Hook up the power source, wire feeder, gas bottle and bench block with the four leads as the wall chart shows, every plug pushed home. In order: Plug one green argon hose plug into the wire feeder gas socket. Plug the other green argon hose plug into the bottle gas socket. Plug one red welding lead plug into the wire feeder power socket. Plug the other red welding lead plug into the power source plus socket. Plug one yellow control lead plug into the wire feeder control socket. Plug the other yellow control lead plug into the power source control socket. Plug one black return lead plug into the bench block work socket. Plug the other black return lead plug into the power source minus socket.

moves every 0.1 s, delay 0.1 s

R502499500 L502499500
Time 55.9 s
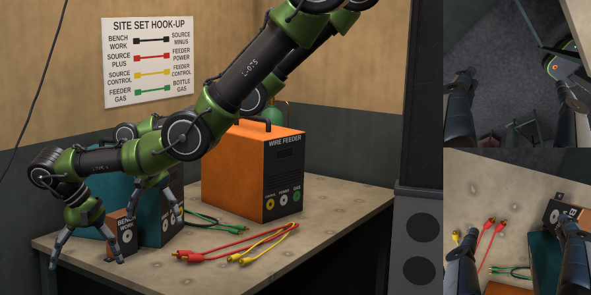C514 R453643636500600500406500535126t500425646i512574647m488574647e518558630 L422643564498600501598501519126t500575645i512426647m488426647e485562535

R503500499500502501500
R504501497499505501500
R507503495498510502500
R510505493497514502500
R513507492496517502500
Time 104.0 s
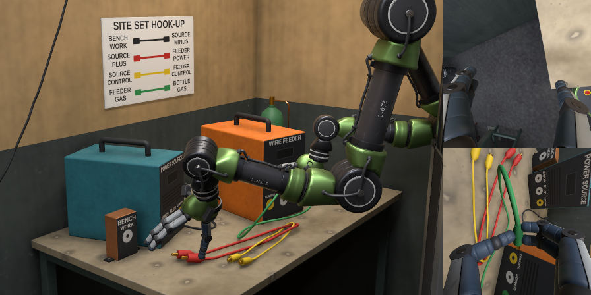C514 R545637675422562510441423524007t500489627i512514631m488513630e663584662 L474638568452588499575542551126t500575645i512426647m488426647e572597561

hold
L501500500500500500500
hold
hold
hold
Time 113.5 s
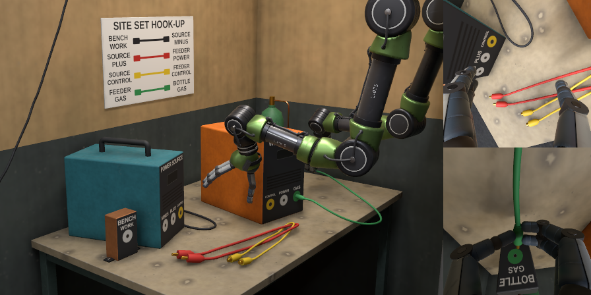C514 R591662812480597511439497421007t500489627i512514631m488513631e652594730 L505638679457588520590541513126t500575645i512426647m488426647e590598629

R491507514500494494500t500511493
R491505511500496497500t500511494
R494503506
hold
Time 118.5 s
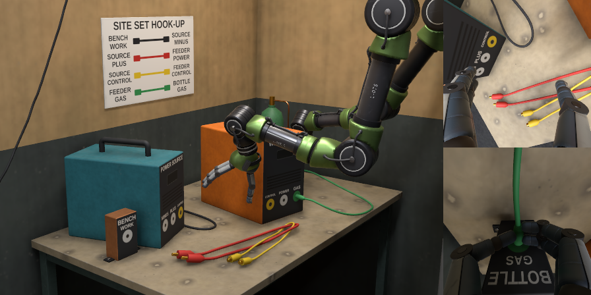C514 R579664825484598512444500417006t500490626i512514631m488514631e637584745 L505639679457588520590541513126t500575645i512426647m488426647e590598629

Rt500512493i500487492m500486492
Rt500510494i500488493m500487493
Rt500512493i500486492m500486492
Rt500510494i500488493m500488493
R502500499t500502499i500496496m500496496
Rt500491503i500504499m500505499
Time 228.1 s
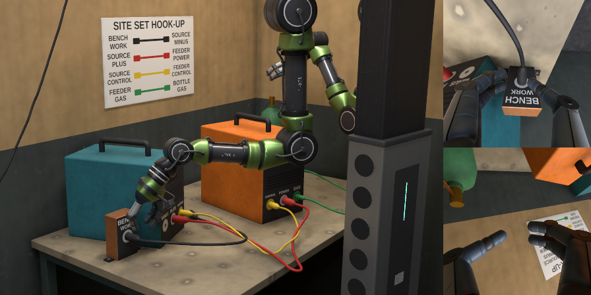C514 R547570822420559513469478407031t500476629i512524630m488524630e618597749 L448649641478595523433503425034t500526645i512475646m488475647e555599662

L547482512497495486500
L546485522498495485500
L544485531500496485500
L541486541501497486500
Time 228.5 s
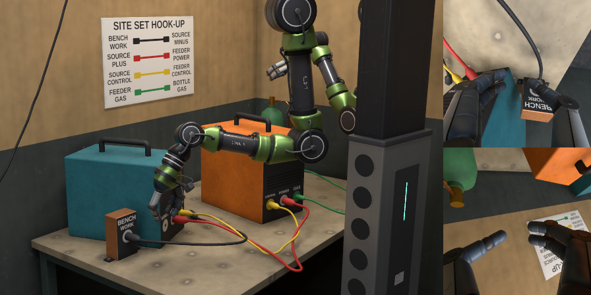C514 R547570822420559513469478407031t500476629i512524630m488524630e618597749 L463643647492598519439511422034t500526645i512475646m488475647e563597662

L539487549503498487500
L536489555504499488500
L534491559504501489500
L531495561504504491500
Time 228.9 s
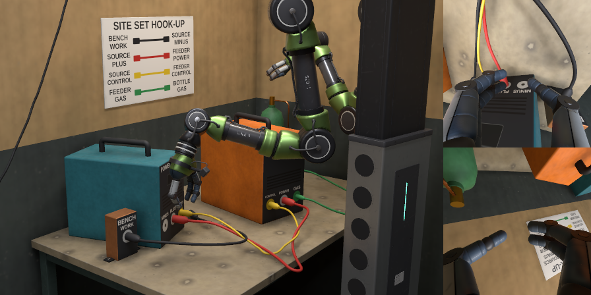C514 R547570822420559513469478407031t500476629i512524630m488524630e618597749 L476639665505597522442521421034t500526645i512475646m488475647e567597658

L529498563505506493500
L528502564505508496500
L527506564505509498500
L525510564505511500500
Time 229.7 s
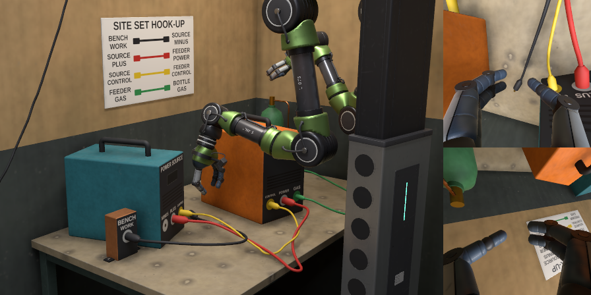C514 R547570822420559513469478407031t500476629i512524630m488524630e618597749 L492644706512595528427528437034t500526645i512475646m488475647e563596645

L504517549506510509500
L492515541505508510500
L482514532503506512500
L472513522501504512500
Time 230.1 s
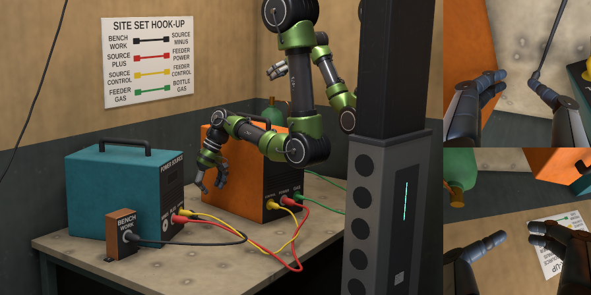C514 R548570822420559513469478407031t500476629i512524630m488524630e618597749 L490649721505595532419522446034t500526645i512475646m488475647e557597646

L467514515500502512500
L469516508500501511500
L474518503499500509500
L483518500
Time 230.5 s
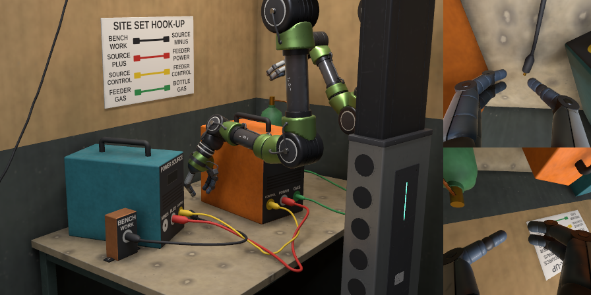C514 R547570822420559513469478407031t500476629i512524630m488524630e618597749 L480655725494595531415512448034t500526645i512475646m488475647e554598650

L490516499
L496511499
L499506499500500501500
L500502499
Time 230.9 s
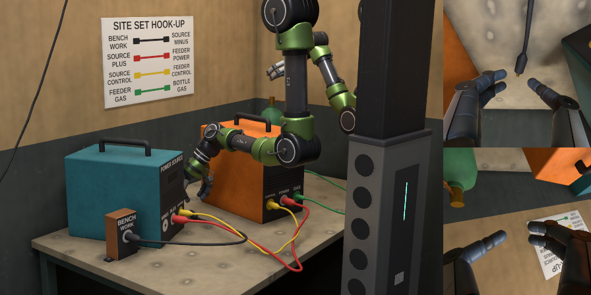C514 R548570822420559513469478407031t500476629i512524630m488524630e618597749 L477659725491595531415509448034t500526645i512475646m488475647e553598652

hold
hold
L500506500500503500500
L498513501499506500500
L497521502499508500500
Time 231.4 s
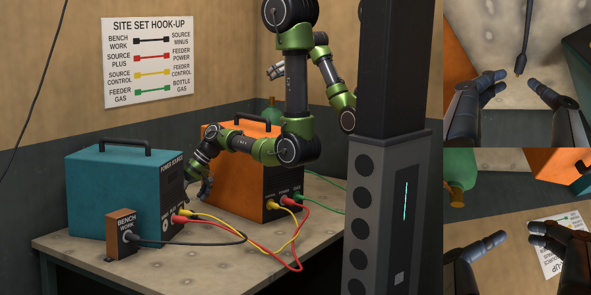C514 R548570822420559513469478407031t500476629i512524630m488524630e618597749 L477660725492595531414509449034t500526645i512475646m488475647e553598652

L497525502499509500500
L498525502499507500500
L499523501499505500500
L499520500500503500500
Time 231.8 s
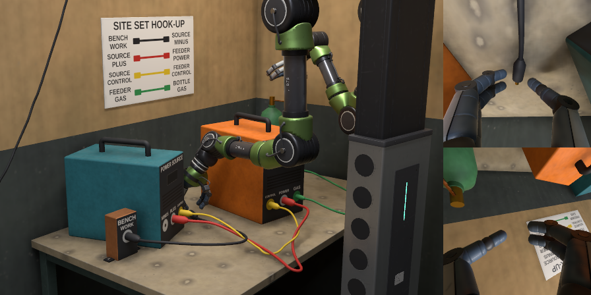C514 R547570822420559513469478407031t500476629i512524630m488524630e618597749 L476669726495595530410508457034t500526645i512475646m488475647e552599654

L500517499
L501511499
hold
hold
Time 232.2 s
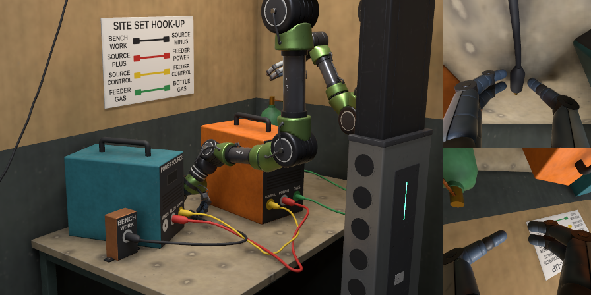C514 R547570822420559513469478407031t500476629i512524630m488524630e618597749 L476674726495595530409509459034t500526645i512475646m488475647e551599654

hold
hold
L500501499t500496500i500504500m500505500
L500502499
Lt500496500i500504500m500505500
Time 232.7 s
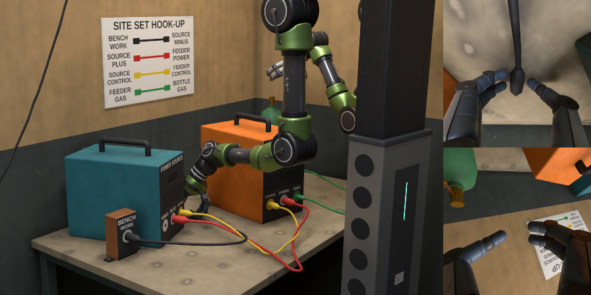C514 R548570822420559513469478407031t500476629i512524630m488524630e618597749 L476674726495595530409508459030t500524645i512477646m488478647e551599654

Lt500496500i500504500m500505500
L501502500t500496500i500504500m500505500
Lt500496500i500504500m500505500
Lt500496500i500504500m500499500
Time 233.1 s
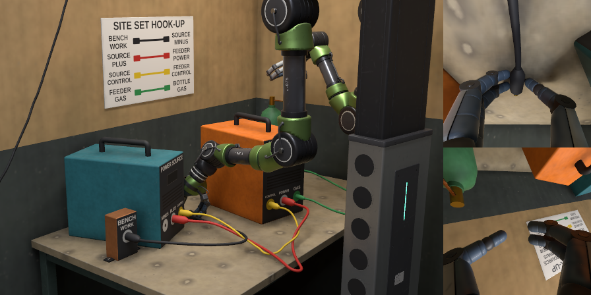C514 R548570822420559513469478407031t500476629i512524630m488524630e618597749 L476674726495595530409508459022t500521645i512481646m488482647e551599655

Lt500499500i500505500
Li500501500m500502499
Lt500489496i500509497m500511497
L500500499t500478490i500517493m500520493
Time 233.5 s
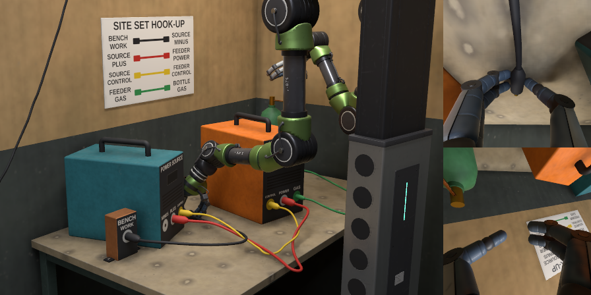C514 R548570822420559513469478407031t500476629i512524630m488524630e618597749 L476674726495595530409508459020t500520645i512482646m488483646e551599655

L500497499t500470484i500524489m500525489
L500493499t500472485
L501487499t500478490i500519492m500520492
L501481499t500482493i500517494m500518493
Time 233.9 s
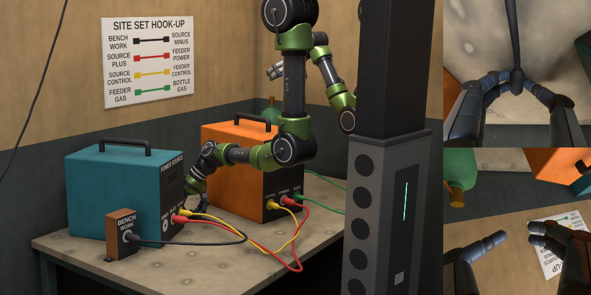C514 R547570822420559513469478407031t500476629i512524630m488524630e618597749 L476673726495595530409509459017t500517644i512483646m488484646e551599654

L501477499
L501475499
L500476500
L500481500t500478490i500519492m500520492
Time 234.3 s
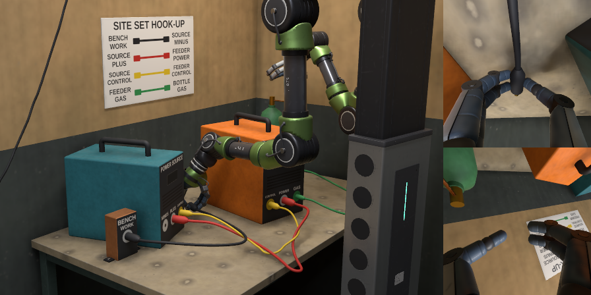C514 R548570822420559513469478407031t500476629i512524630m488524630e618597749 L476665726495595530409508459017t500518644i512483646m488484646e552599653

L500487500t500476488i500521491m500522490
Lt500473486i500523489m500524489
L500496500
hold
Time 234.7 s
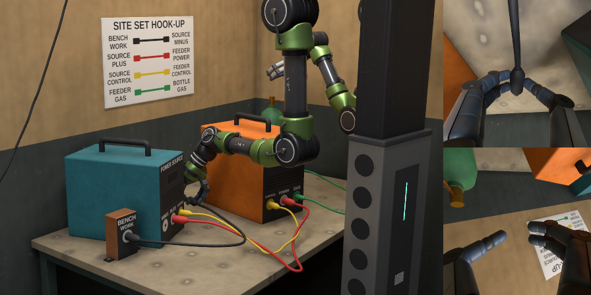C514 R547570822420559513469478407031t500476629i512524630m488524630e618597749 L476662726495595530409509459017t500517644i512483646m488484646e552599653

Lt500474487
L501499499
hold
hold
L503494500
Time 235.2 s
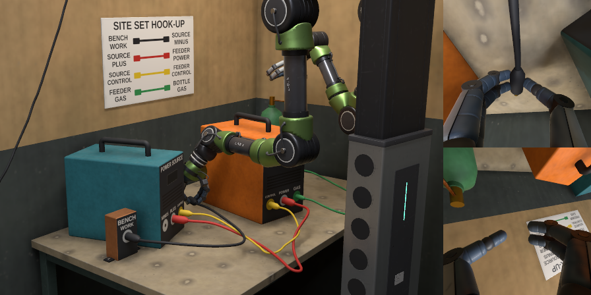C514 R547570822420559513469478407031t500476629i512524630m488524630e618597749 L476662726495595530409509459017t500517644i512483646m488484646e552599653

L506489500501500499500
L514485501503499496500
L522484501505498494500
L530485499506497491500
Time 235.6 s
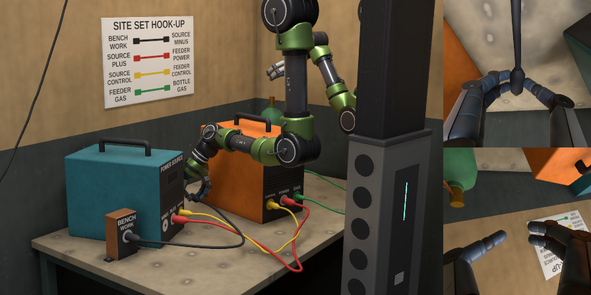C514 R547570822420559513469478407031t500476629i512524630m488524630e618597749 L479658727498595533410513458017t500517644i512483646m488484646e554598651

L535486496507496489500
L535487492507494487500
L532488488506493485500
L525488482505492485500
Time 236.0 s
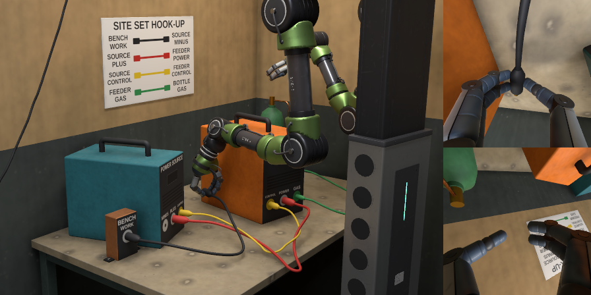C514 R548570822420559513469478407031t500476629i512524630m488524630e618597749 L491653725508591540415528454017t500517644i512483646m488484646e558597646

L518487478503491485500
L510487471502490486500
L502485467501489487500
L496485462501489488500
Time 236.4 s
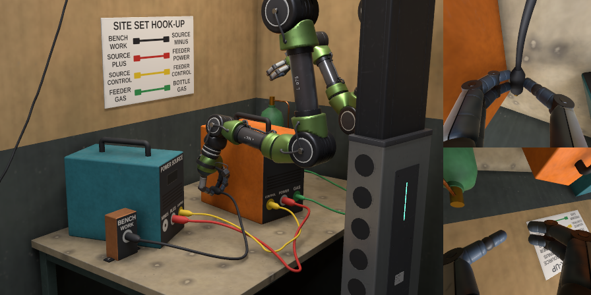C514 R547570822420559513469478407031t500476629i512524630m488524630e618597749 L495649716518588544427542447017t500517644i512483646m488484646e564596645

L492485458501488488500
L487486455501488489500
L484486453501488491500
L481488451501488493500
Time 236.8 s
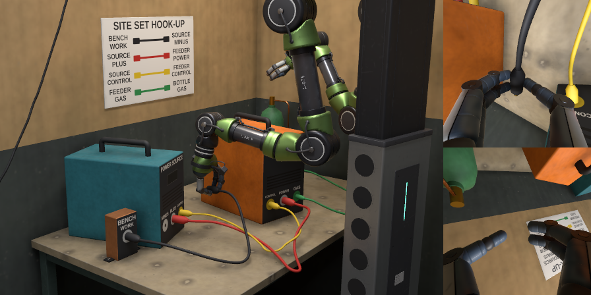C514 R548570822420559513469478407031t500476629i512524630m488524630e618597749 L491644702523584549441552438017t500517644i512483646m488484646e567596650

L480491449502487495500m500525488
L480495449502487497500
L480498449503487498500
L482503449503487500500
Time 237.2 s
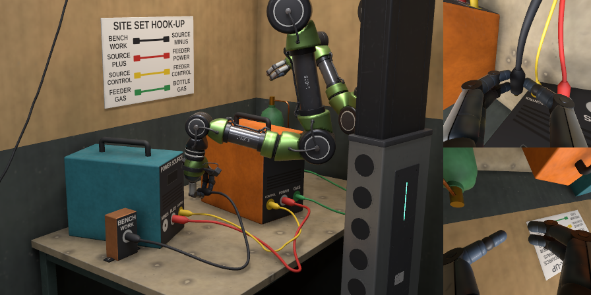C514 R547570822420559513469478407031t500476629i512524630m488524630e618597749 L485642686519581555453557432017t500517644i512483646m488484646e567597658

L484508450504487501500
L489514453505487501500
L494518457506488502500
L499523463507488502500
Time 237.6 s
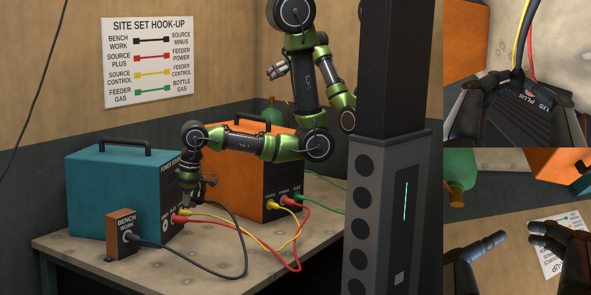C514 R547570822420559513469478407031t500476629i512524630m488524630e618597749 L480646671510578562462561430017t500517644i512483646m488484646e565597663

L503526469508488502500
L504528476508489502500
L503528483508490502500
L499525490507491502500
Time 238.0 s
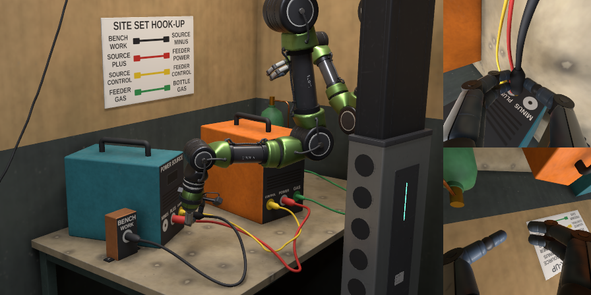C514 R547570822420559513469478407031t500476629i512524630m488524630e618597749 L480654662500571570470567432017t500517644i512483646m488484646e565597668

L495522495506493502500
L491516500504495501500
L490512502
L492506502t500475488i500523489
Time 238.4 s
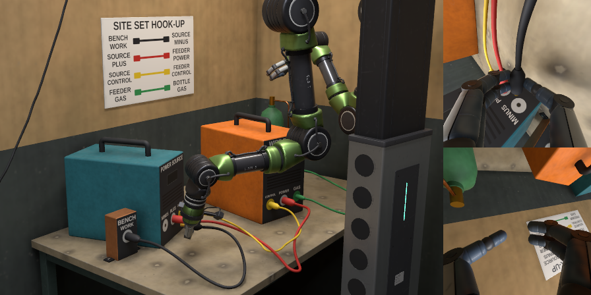C514 R547570822420559513469478407031t500476629i512524630m488524630e618597749 L477661662495567574473571435017t500517644i512483646m488484646e562597668

Lt500480492i500519492m500521491
L499500500t500483494i500516493m500519492
hold
Lt500482493m500518492
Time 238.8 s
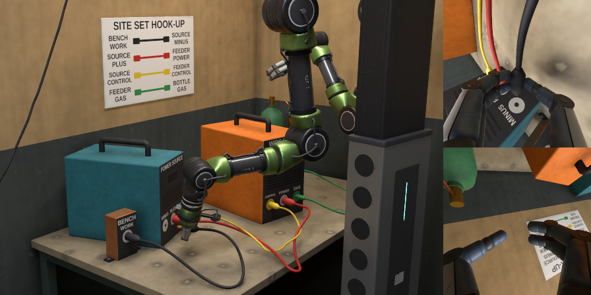C514 R547570822420559513469478407031t500476629i512524630m488524630e618597749 L476661662494567574473571434017t500519645i512484646m488484646e562597667

hold
L497499500500498500500
L491499500500496500500
L486498501500495499500
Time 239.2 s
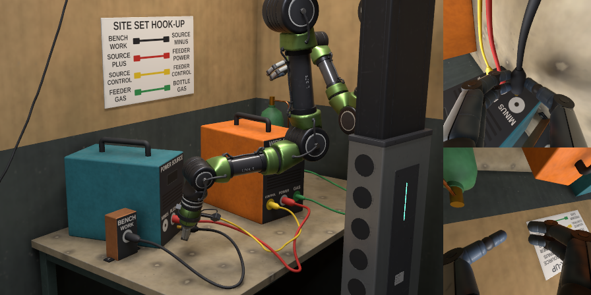C514 R547570822420559513469478407031t500476629i512524630m488524630e618597749 L475661662493567574475571434017t500519645i512484645m488485646e561598667

L484498502
L487499502500498499500
hold
L498499500500499500500t500479492i500516494m500519492
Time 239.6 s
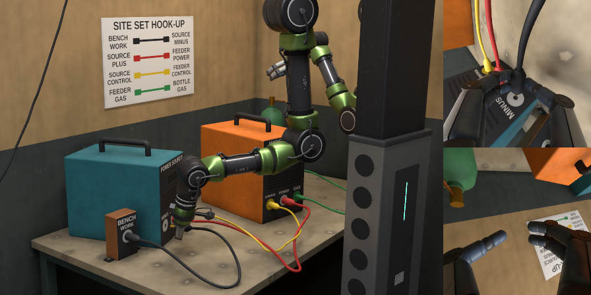C514 R547570822420559513469478407031t500476629i512524630m488524630e618597749 L470661663491567574477571433017t500519645i512484645m488485646e558598665

Lt500477489i500518492m500521490
Lt500474487i500520491m500523489
Lt500473486i500522490m500524488
L500500500t500473487
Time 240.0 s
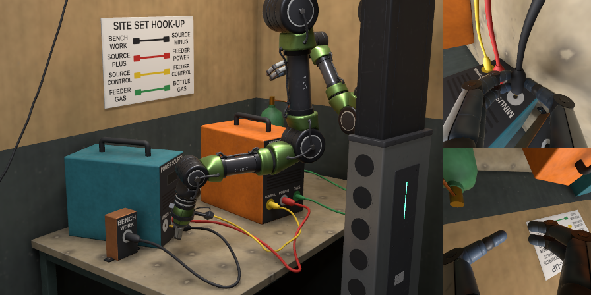C514 R547570822420559513469478407031t500476629i512524630m488524630e618597749 L470661663491567574478571433017t500518644i512484645m488485646e559598665

L497500501500501501500
L494500502
L492499502
L492499502
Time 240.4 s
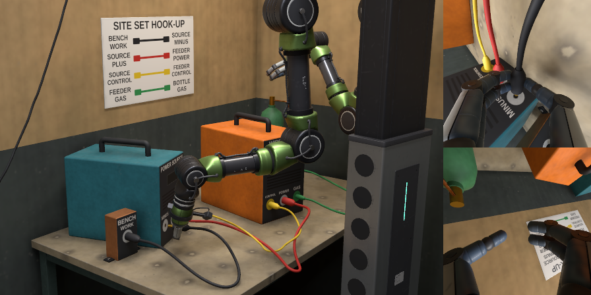C514 R547570822420559513469478407031t500476629i512524630m488524630e618597749 L469661664491567574476570433017t500518644i512484645m488485646e558598664

L492499502
L492500502
L492500503
L491499502
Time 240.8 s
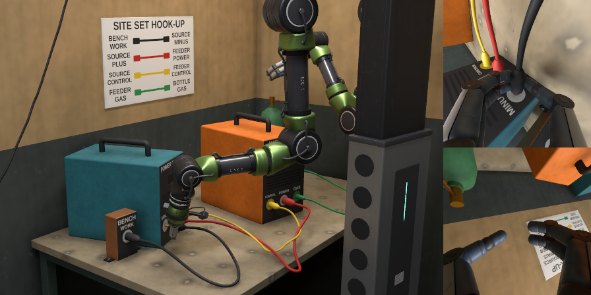C514 R548570822420559513469478407031t500476629i512524630m488524630e618597749 L466661665491567574476571433017t500518644i512484645m488485646e555598663

hold
L495499500
hold
hold
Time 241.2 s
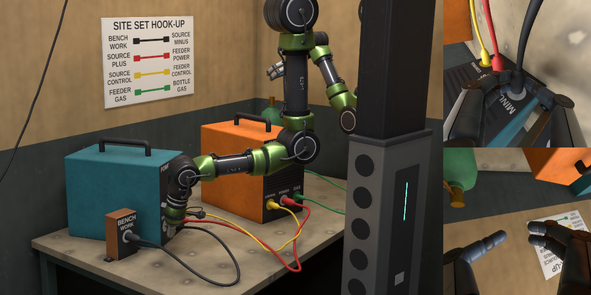C514 R548570822420559513469478407031t500476629i512524630m488524630e618597749 L465661665491567574476571433017t500518644i512484645m488485646e554599663

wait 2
L496499500
L492499502
L490499503
L487499503
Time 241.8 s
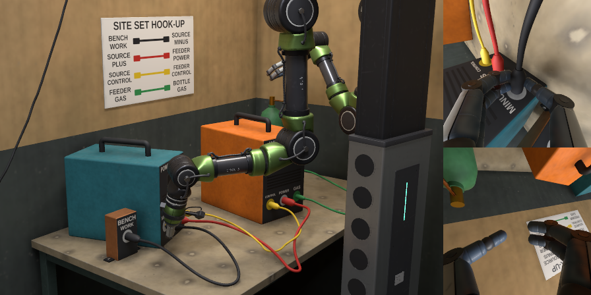C514 R548570822420559513469478407031t500476629i512524630m488524630e618597749 L464661665492567574476571433017t500518644i512484645m488485646e553599662

L485499503
L483499504t500472485i500521491m500523490
L486499503
L488498502
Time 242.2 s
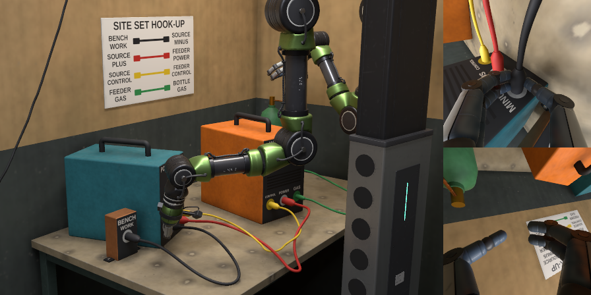C514 R548570821420559513469478407031t500476629i512524630m488524630e618597749 L462661666493567574477571433017t500518644i512484645m488484646e552599661

L493498501
L499498499
L503498497
L506498497
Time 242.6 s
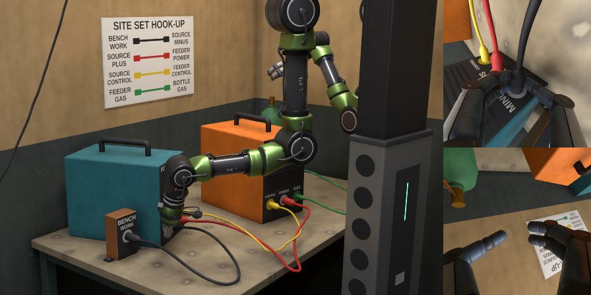C514 R548570821420559513469478407031t500476629i512524630m488524630e618597749 L463661666492567574476571433017t500518644i512484645m488484646e553599662

hold
L505498498
hold
hold
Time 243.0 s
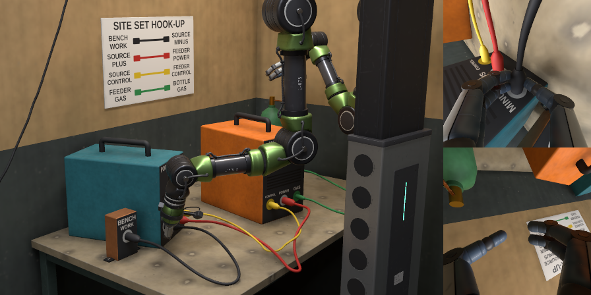C514 R547570822420559513469478407031t500476629i512524630m488524630e618597749 L463661666491567574476570433017t500518644i512484645m488484646e554599663

hold
hold
L501499499
L497500501
L493500502
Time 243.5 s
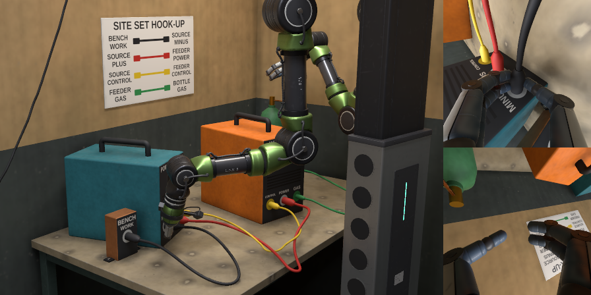C514 R547570822420559513469478407031t500476629i512524630m488524630e618597749 L463661666491567574476570433017t500518644i512484645m488484646e553599662

L490499503
L490499503
L491499502
L495499500
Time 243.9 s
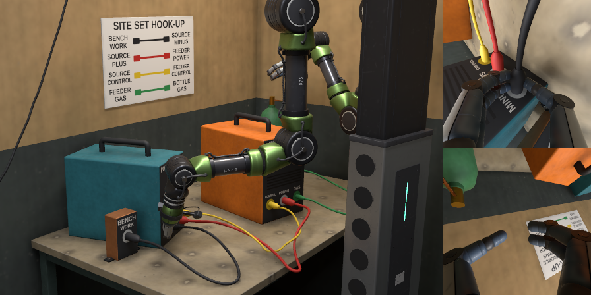C514 R548570821420559513469478407031t500476629i512524630m488524630e618597749 L463661666492567574477571433017t500518644i512484645m488484646e552599662

L498499499
L501499498
L502499498
hold
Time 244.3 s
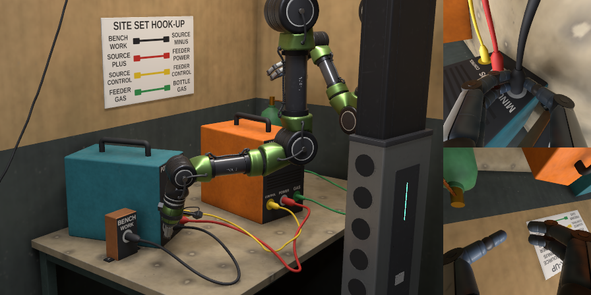C514 R548570822420559513469478407031t500476629i512524630m488524630e618597749 L463661666491567574476571433017t500518644i512483646m488484646e553599662

hold
hold
Lt500479490i500517493m500518492
Lt500493497i500506498m500506498
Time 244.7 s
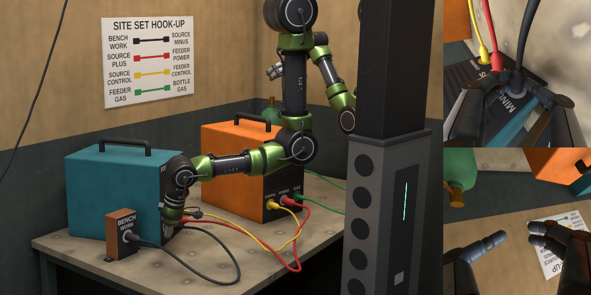C514 R547570822420559513469478407031t500476629i512524630m488524630e618597749 L463661666491567574476571433018t500518644i512483646m488484646e553599662

L501499499500500500500t500501500i500499500m500499500
Lt500502500i500498500m500498500
Lt500503500i500497500m500497500
Lt500503500i500496500m500496500
Lt500506501i500495500m500493500
Lt500504501i500495501
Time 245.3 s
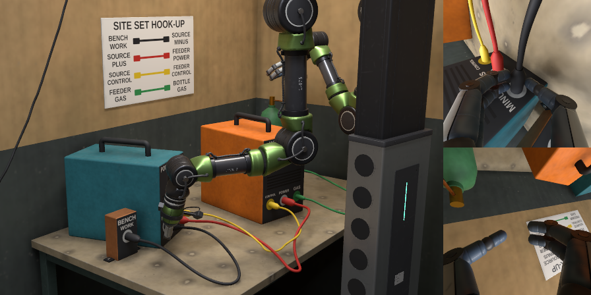C514 R547570822420559513469478407031t500476629i512524630m488524630e618597749 L463661665491567574476570433026t500522644i512479646m488480647e553599662

L501500500
hold
Lt500501500
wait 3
L501499499
